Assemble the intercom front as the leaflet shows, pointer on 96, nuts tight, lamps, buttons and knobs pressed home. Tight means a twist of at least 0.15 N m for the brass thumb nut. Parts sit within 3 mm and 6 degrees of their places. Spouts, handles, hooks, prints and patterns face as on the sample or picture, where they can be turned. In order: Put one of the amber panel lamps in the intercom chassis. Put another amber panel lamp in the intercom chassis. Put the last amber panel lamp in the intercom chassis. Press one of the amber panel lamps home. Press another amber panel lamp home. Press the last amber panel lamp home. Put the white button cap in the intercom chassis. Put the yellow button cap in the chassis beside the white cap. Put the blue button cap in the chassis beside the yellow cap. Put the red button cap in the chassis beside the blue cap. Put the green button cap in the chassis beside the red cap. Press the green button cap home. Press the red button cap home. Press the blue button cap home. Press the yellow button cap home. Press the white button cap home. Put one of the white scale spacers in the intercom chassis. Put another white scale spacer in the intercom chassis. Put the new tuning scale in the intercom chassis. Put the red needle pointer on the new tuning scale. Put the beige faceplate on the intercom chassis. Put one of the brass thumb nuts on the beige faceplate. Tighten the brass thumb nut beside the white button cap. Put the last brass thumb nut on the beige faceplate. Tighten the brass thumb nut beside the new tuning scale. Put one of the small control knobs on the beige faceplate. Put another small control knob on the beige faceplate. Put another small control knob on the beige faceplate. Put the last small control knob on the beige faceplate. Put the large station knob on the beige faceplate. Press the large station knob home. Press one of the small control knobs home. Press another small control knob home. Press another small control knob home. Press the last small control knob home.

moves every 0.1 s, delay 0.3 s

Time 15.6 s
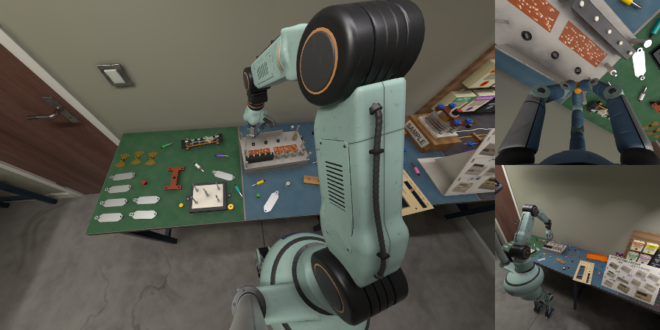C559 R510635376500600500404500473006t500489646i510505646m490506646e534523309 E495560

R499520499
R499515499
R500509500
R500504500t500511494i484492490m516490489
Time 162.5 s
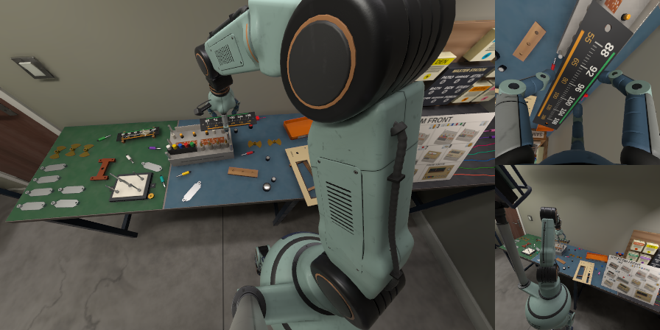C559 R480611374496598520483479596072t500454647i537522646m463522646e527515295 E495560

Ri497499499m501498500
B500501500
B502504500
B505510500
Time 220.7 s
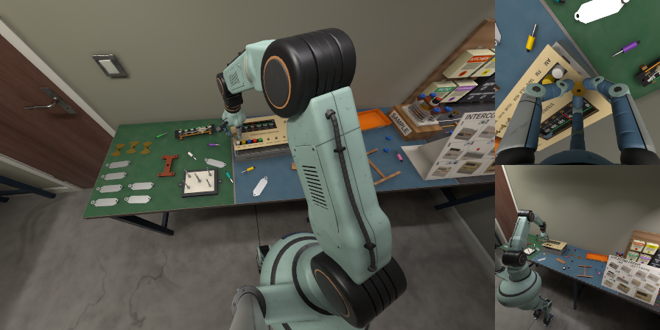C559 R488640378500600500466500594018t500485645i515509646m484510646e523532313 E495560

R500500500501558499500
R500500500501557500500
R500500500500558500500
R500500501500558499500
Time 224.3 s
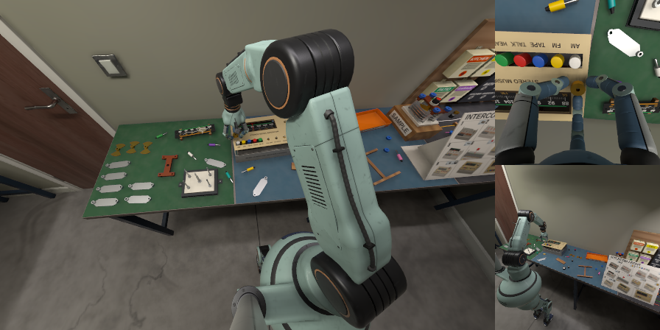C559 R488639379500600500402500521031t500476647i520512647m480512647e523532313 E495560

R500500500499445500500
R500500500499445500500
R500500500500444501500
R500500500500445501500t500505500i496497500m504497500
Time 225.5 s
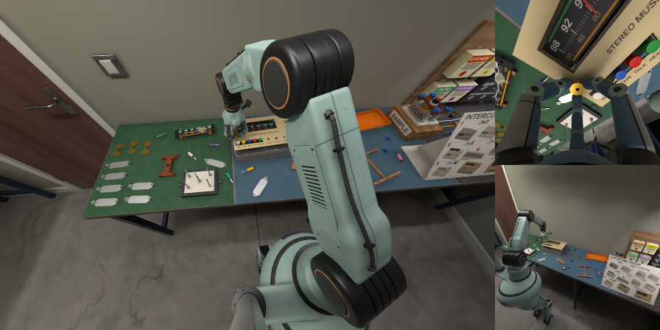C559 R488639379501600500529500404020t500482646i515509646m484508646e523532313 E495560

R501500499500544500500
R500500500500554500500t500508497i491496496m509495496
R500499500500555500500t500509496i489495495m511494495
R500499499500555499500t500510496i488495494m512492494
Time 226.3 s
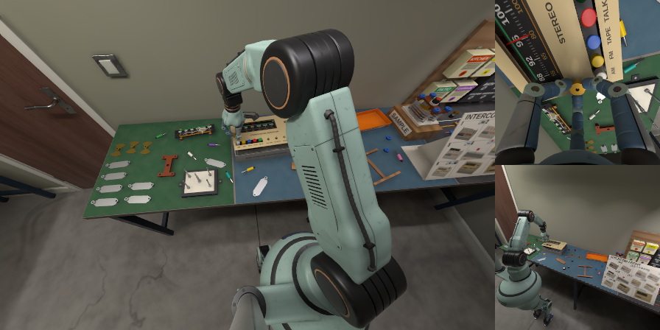C559 R488640379500600500430500429018t500482646i515508646m485509646e523532313 E495560

R500500500500555499500
R500500500500555500500
R500499500501555500500
R500500500500556499500
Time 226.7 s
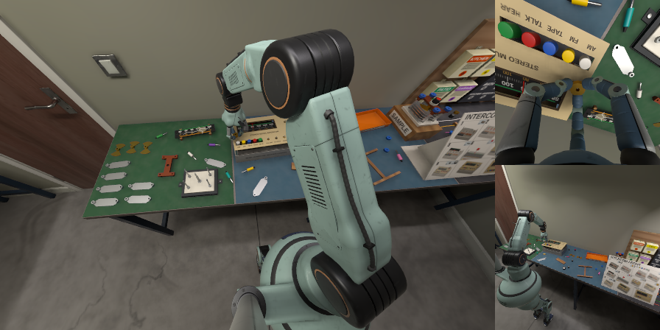C559 R488640379500600500400500506018t500483646i515508645m485509646e523532313 E495560

R500500500500555499500
R500500500500555500500
R500500500501555500500
R500500500501556499500
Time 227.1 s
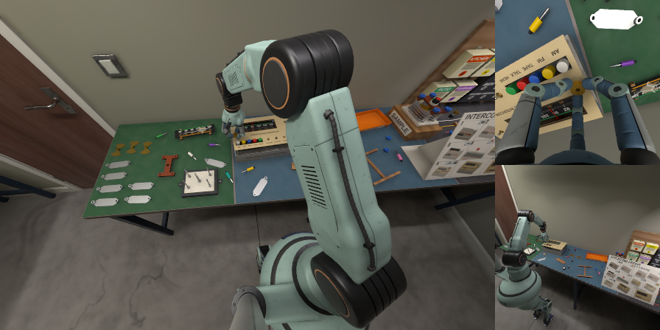C559 R488640379500600500438500578018t500483646i515508645m485509646e523532314 E495560

R500500500500555499500
R501500500500555500500
R501500500501556500500t500510495i487495493m512491492
R501500500501556500500
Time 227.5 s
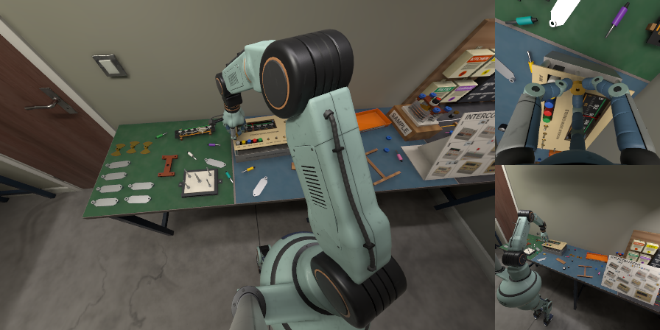C559 R488640379501600500516500599018t500483646i515508645m485509646e523532313 E495560

R500500500500555500500
R500499500500555499500
R501499500500555499500
R501500500500555500500
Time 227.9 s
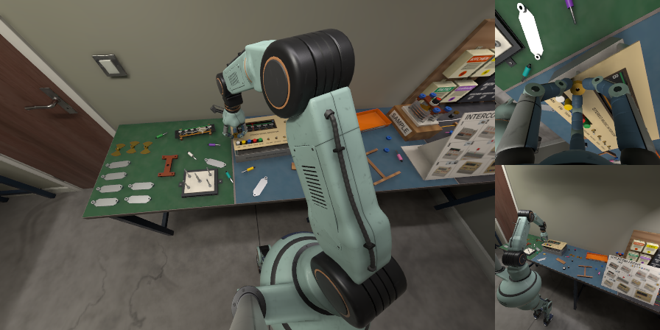C559 R488640379500600500585500553018t500482646i515508645m485508645e523532313 E495560

R501500500501556500500t500508497i490496496m510495496
R500499499500556499500t500503499i497499499m503498499
R500499499500552499500t500499500i501501500m499501500
R500500500500532499500t500497500i503502500m497501500
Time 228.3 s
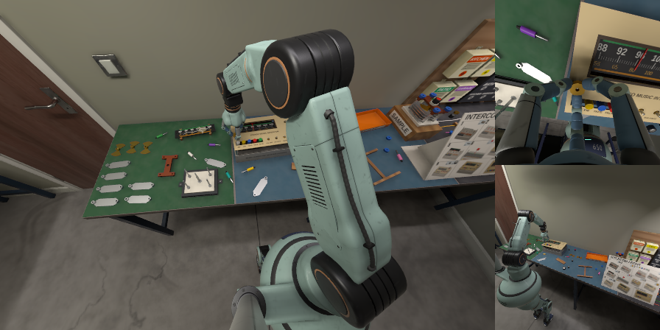C559 R488640379500600500596500473018t500482646i514508645m485507645e523532314 E495560

R500500500500511500500
Rm499501500
Rt500499500i501501500m499501500
R500500500500496500500t500498500i502501500m498502500
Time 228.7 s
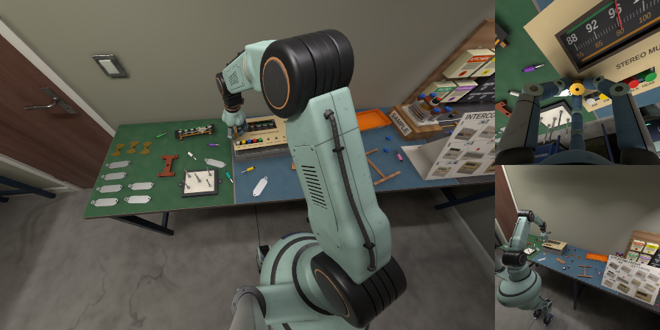C559 R488640379500600500564500423023t500480646i517509645m483509646e523532313 E495560

R500500500500477500500i502501501
R500500500500456500500
R500500500500446500500t500499500i501501501m499501501
R500500500500445501500
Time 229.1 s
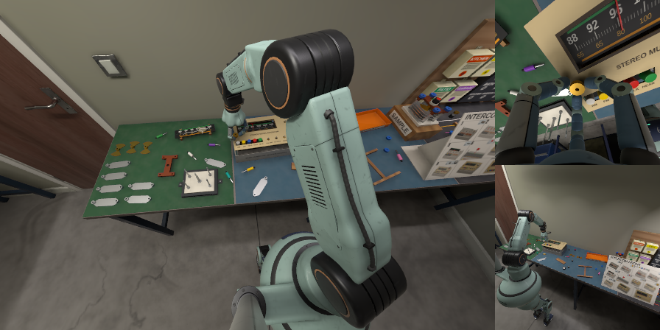C559 R488640379500600500569500427028t500478646i519511646m481510646e523532314 E495560

R500500500499444501500
R501500500499445500500
R500500500500445500500
R500500499500445501500
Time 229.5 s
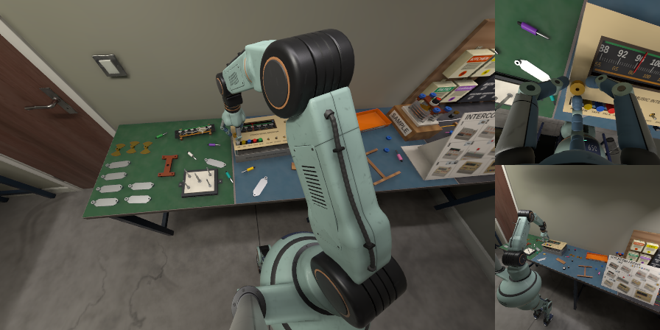C559 R488640379500600500600500499031t500477646i520512647m479511647e523532313 E495560

R500500499500445501500
R500499500500445500500
R500499501499445500500
R500500500499445500500
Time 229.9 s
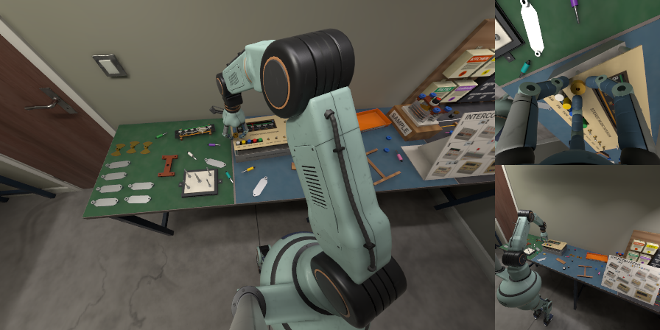C559 R488640379500600500567500574031t500476646i520512647m479511647e523532313 E495560

R500501500500445501500
R500500500500444501500
R500500500499445500500
R500500500499444500500
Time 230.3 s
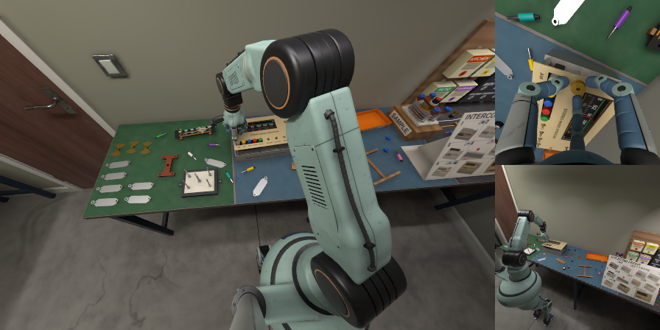C559 R488640379500600500490500599031t500476646i520512647m479511647e523532313 E495560

R500500500500445500500
R500499500500445501500
R500500500500445501500
R500500500500445500500
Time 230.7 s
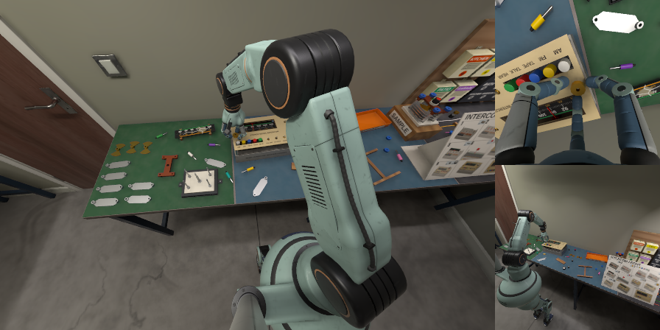C559 R488640379500600500419500558031t500476646i520512647m479511647e523532313 E495560

R500500500500445500500
R500500500499445500500
R500500500499445500500
R500500500500445501500
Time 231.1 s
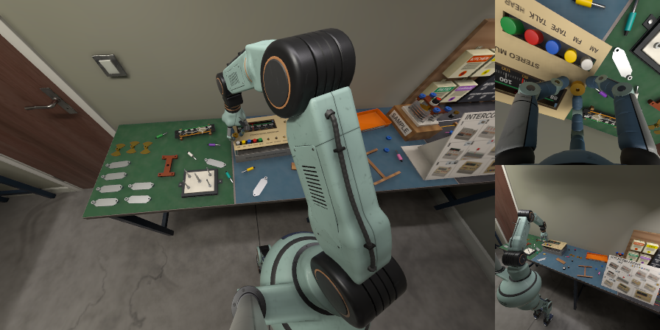C559 R488639379500600500402500479031t500476646i520512647m479511647e523532313 E495560

R500500500500445501500
R500500500500444500500t500504500i496497500m505497500
R500500500500445500500
R500500500500449501500t500504500i495497500m505497500
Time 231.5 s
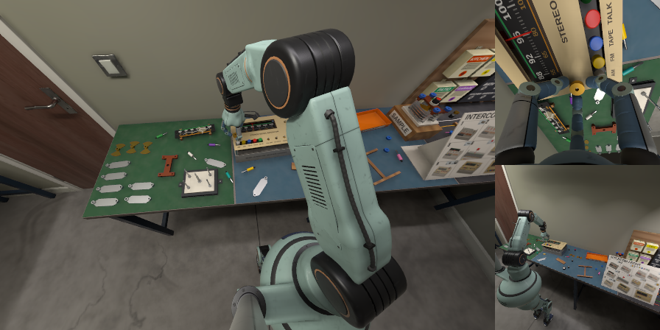C559 R488639379500600500451500413031t500476646i520512647m479511647e523532313 E495560

R500500500500468501500t500501500i498499499m502499499
R500500500500489500500t500504498i494497497m508497496
Rt500508496i489493494m513494493
Rt500507497i491494495m511495495
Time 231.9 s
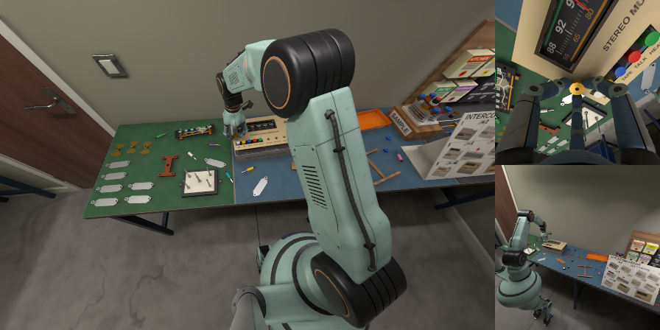C559 R488639379500600500526500403022t500480646i516509647m483509647e523532313 E495560

hold
Rm509495496
hold
R501498501
hold
Rt500507497m510494494
Rt500508496i490493494m512492493
Rt500509496i489492494m513492493
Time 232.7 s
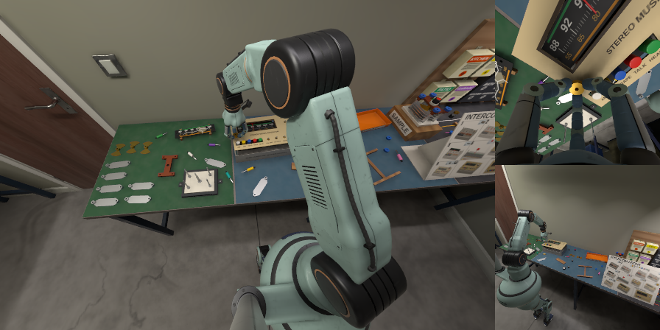C559 R488639379500600500529500404019t500482646i514509646m485509646e523532313 E495560

R500499500500513500500i488492493m514491492
R500499500500535500500t500509496
R501498501500550499500
R501498501500555499500
R501499501501555499500
R501499501501556499500
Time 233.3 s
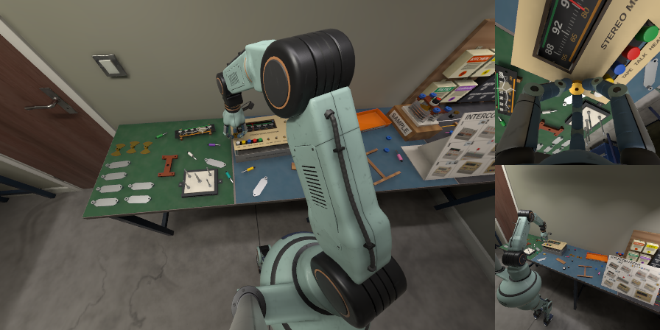C559 R488640379500600500505500400018t500482645i514509646m485508646e523532313 E495560

R501499500501556500500
R501499500500556500500
R502499500500556499500
R502499500500555499500
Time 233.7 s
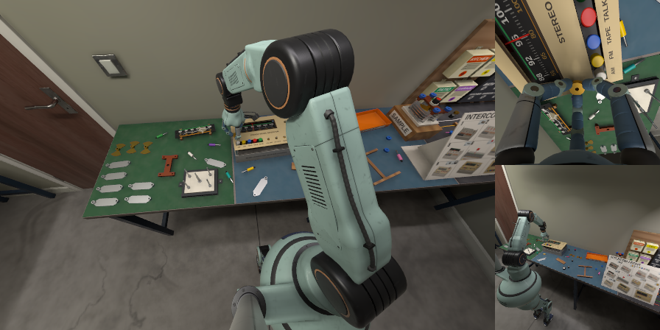C559 R488640379500600500430500429018t500482645i514509646m485509646e523532313 E495560

R502499500500556500500
R502499500500556500500
R502499500500556499500i489491493m512490492
R501499500500556499500
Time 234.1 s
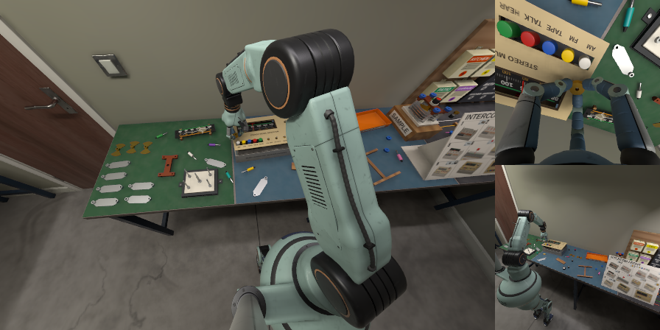C559 R488640379500600500400500505018t500482645i514509646m485509646e523532313 E495560

R501499499500555499500
R501499499500556500500
R501499499500555500500
R501499499500556499500
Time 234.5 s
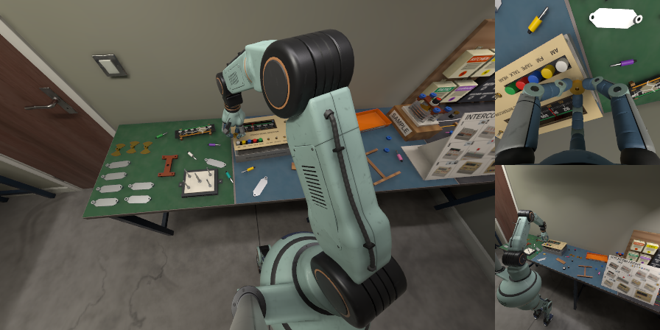C559 R488640379500600500438500578018t500482646i515508646m486508646e523532313 E495560

R501499499500555499500
R501499499501555499500t500510495i487492493m511490493
R500499499501555499500
R500499499500555500500
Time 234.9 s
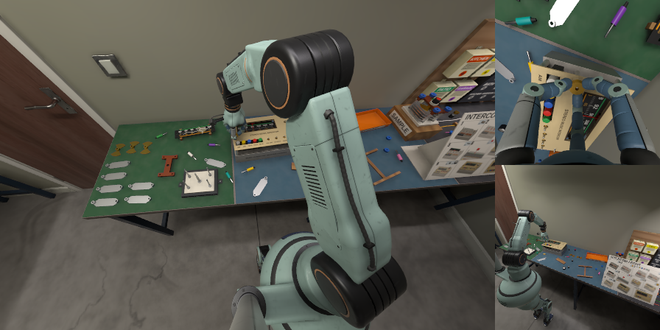C559 R488640379500600500518500598018t500482646i515508646m486508646e523532314 E495560

R500499499500555500500
R500499499500556500500
R500499499501555499500
R500499500501555499500
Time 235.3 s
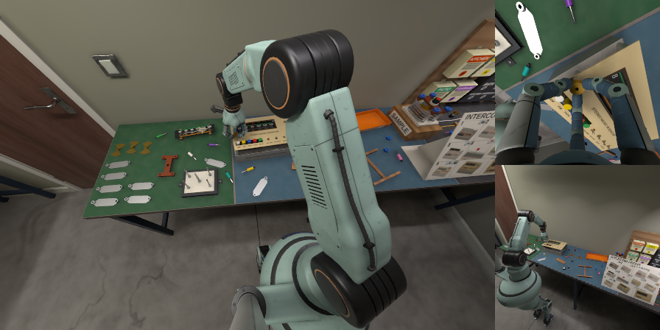C559 R488640379500600500585500553018t500482645i514508645m485508646e523532314 E495560

R500499500500556500500t500505498i494496497m506495497
R500499500500555500500t500501500i501500500m501500500
R500499500500543499500t500498500i502501500m498501500
R500499500500521499500t500497500i503502500m498502500
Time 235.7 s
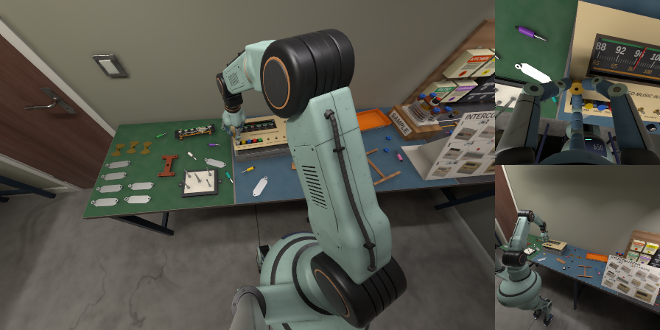C559 R489640379500600500596500472018t500482646i514508645m485507646e523532313 E495560

Rm498501499
hold
Rt500501500
Rt500499500i502501500m498501500
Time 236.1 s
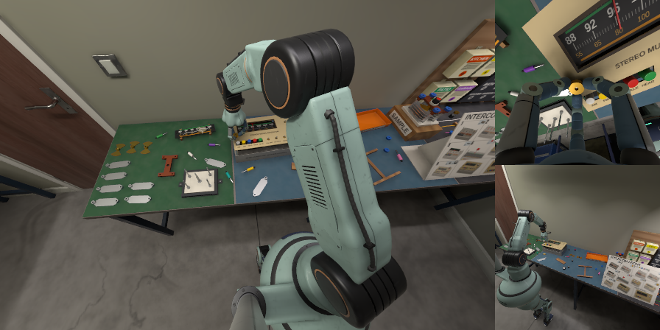C559 R489640379500600500563500422023t500479646i516509646m483509647e523532313 E495560

Ri502501501
R499501500i502501501m498502501
Ri502501501
hold
Rt500499501
hold
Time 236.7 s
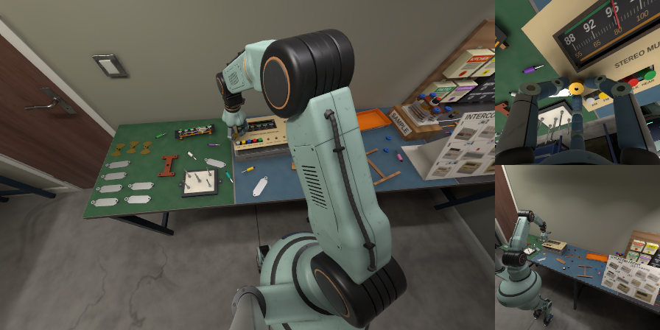C559 R488640379500600500563500422029t500477646i519511646m480511646e523532314 E495560

R501500500500496500500
R501500500500477501500
R500500500500456501500
R500500500500447500500
R500500500500445500500
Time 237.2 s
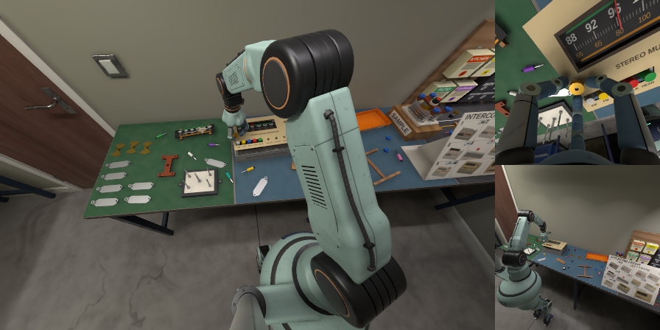C559 R488640379500600500568500427031t500476647i520512647m480512647e523532314 E495560

R500500500500444501500
R500500500499445501500
R500500500499445500500
R500500500500445500500
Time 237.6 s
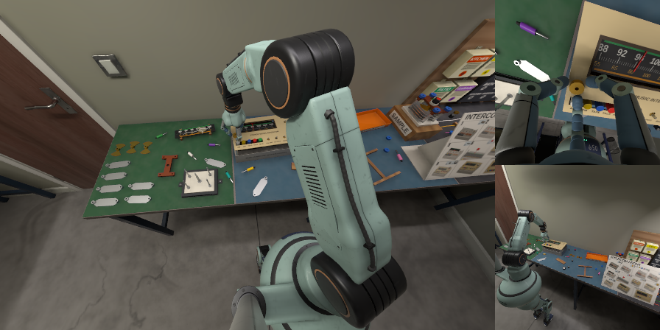C559 R488640379500600500600500498031t500476647i520512647m480512647e523532313 E495560

R500500500500445501500
R500500500500444501500
R500500500500444500500
R500500500499445500500
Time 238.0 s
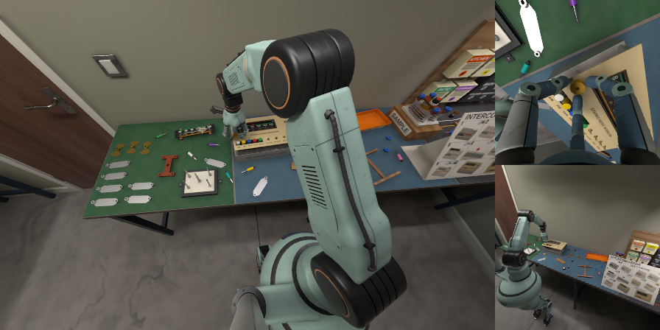C559 R488640379500600500568500573031t500476647i520512647m480512647e523532313 E495560

R500500500499445500500
R500500500500444501500
R500500500500444501500
R500500500500445500500
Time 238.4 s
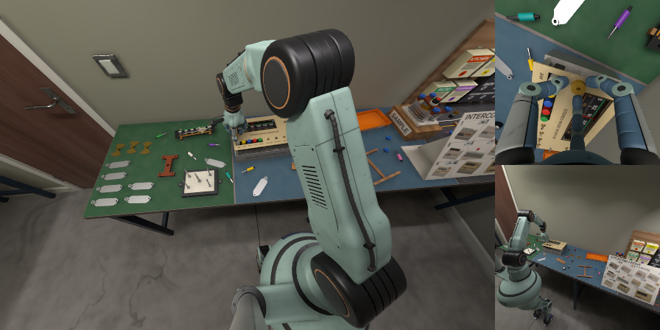C559 R488640379500600500490500600031t500476647i520512647m480512647e523532313 E495560

R500500500500445500500
R500500500499444500500
R500500500499445500500
R500500500500445501500
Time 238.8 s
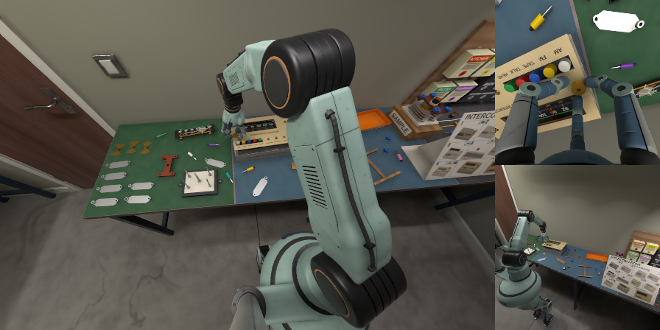C559 R488640379500600500419500559031t500476647i520512647m480512647e523532313 E495560

R500500500500445501500
R500500500500445500500
R500500500500444500500
R500500500500444501500
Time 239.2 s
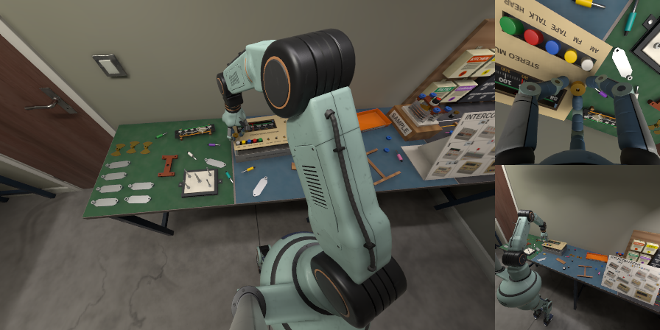C559 R488640379500600500401500489031t500476647i520512647m480512647e523532313 E495560

R500500500500445501500
R500500500500444500500t500506500i495497500m504497500
R500500500500444500500
R500500500500449500500t500506500i495497500m505497500
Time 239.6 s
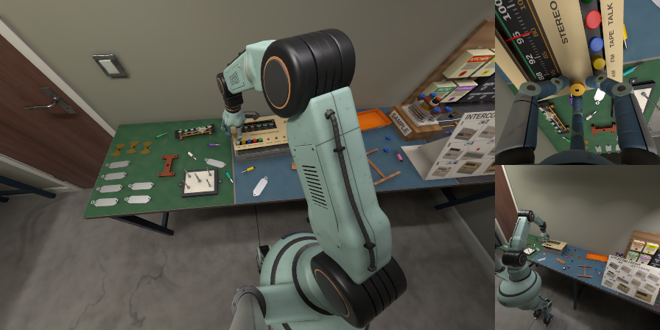C559 R489640379500600500451500413031t500476647i520512647m480512647e523532313 E495560

R500500500500468500500t500503499i497498499m504498499
Rt500507497i492496496m509496496
Rt500510495i488493493m513493493
Rt500509496i490495495m510494495
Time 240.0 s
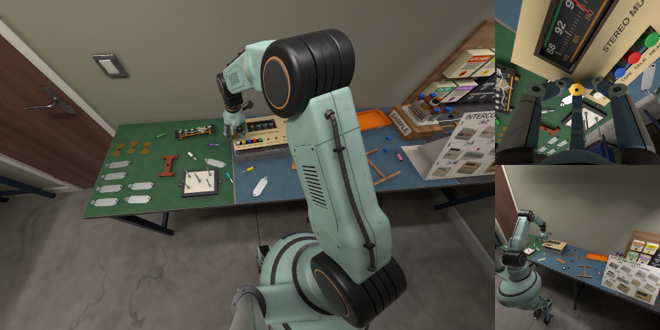C559 R489640379500600500520500402022t500481647i516509647m483509647e523532313 E495560

R500499500500504500500i491495495
R500499500500523500500t500509496i490495495m511494494
R500500500500544500500i489494494
R500500500500554500500m511493493
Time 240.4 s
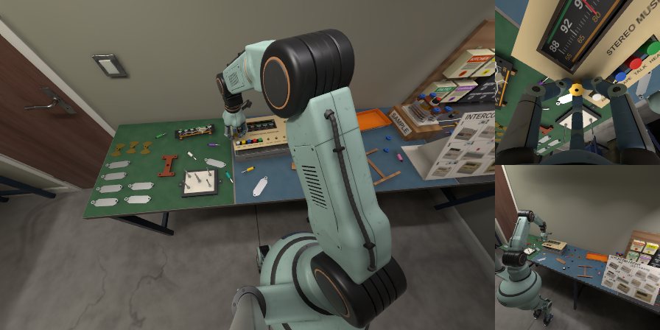C559 R488640379500600500529500404019t500482646i514508646m484509646e523532313 E495560

R500499500500556500500
R500499500500555499500t500510495i488494494m512492493
R500499500500555499500i487494493m513491493
R500499500500555500500t500510495
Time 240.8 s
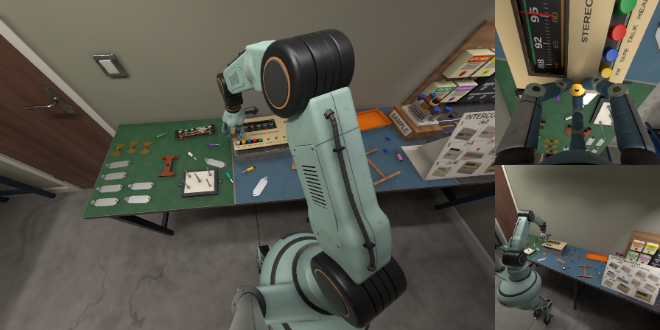C559 R488640379500600500475500403018t500483646i515508646m485509646e523532314 E495560

R500499500501555500500
R500499501500555499500
R500499501500555499500
R501499501500556500500
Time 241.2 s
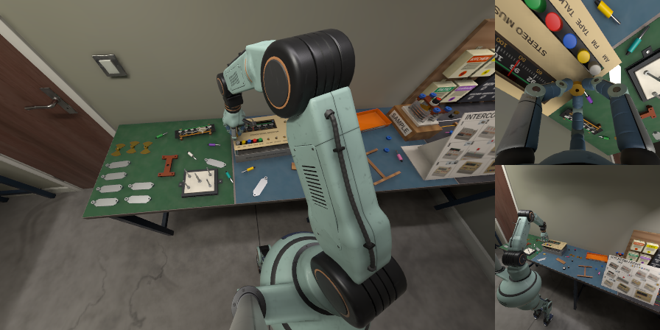C559 R488640379500600500407500464018t500484646i514508646m484510646e523532313 E495560

R501499501500556500500
R501499501500556499500
R501500500500555499500i486494492m512490492
R501500500501556499500
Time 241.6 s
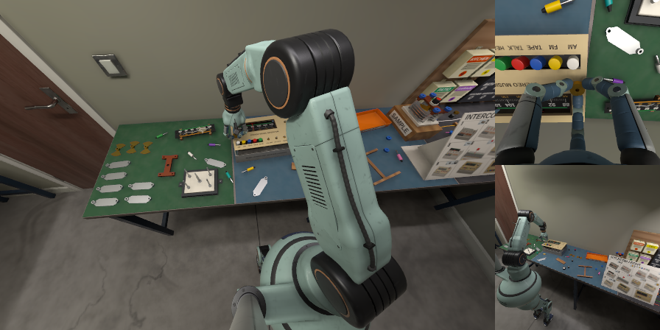C559 R488640379500600500411500546018t500484646i515508646m485510646e523532314 E495560

R502499500500556499500
R502499500500556500500
R502499500500555500500
R502499499500556499500
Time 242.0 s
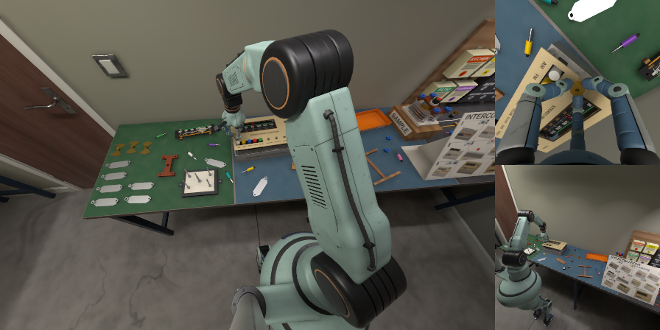C559 R488640379500600500475500597018t500483646i515508645m485509646e523532313 E495560

R502499499500555499500i485495493m511490493
R502499499500555499500
R502499499500556499500
R501499499500556499500
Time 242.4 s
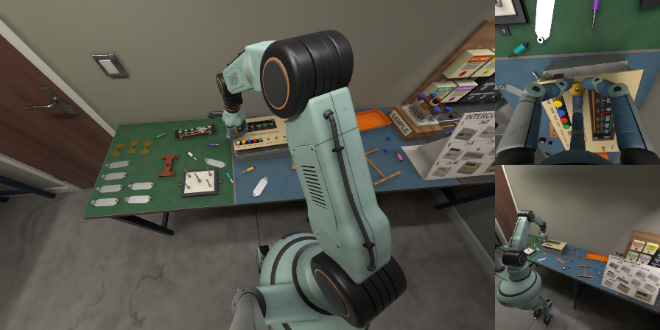C559 R488640379500600500556500583018t500483646i515508645m485509645e523532314 E495560

R501499498501556500500
R501499498501555500500
R501499498500555499500t500508496i490496495m509493495
R500500499499556499500t500503499i496499499m503498499
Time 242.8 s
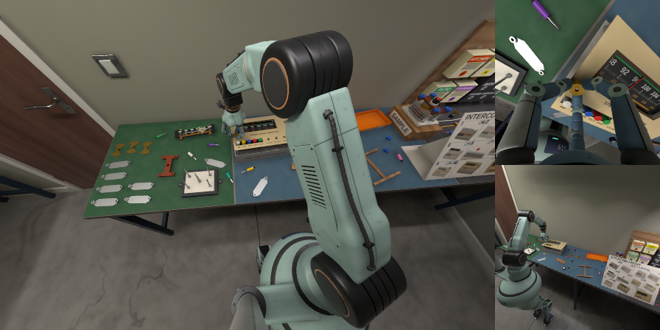C559 R488640379500600500597500524018t500483646i514508645m485508645e523533314 E495560

R500500499500552500500t500499500i501501500m499501500
R500499499500532500500t500497500i503502500m497501500
R500500499500511500500t500496500i503502500m497501500
Rm498501500
